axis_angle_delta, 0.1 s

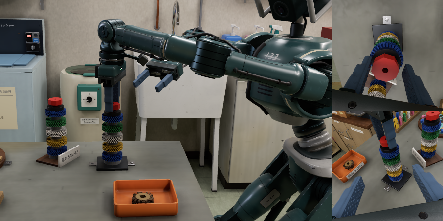R 467 -51 218, 63 65 -42, 72 -70 0, 77. L 576 56 186, -1 -3 -100, 31 95 -3, 49. Base. Camera 592 1238 520, -14 -95 -28, -99 13 4

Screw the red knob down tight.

right position: 0.0 0.0 0.0
left position: 0.0 -0.1 0.0; rotation: 0.01 0.03 1.00 25.5; gripper: 4.9
base: 0.0 0.0 0.0
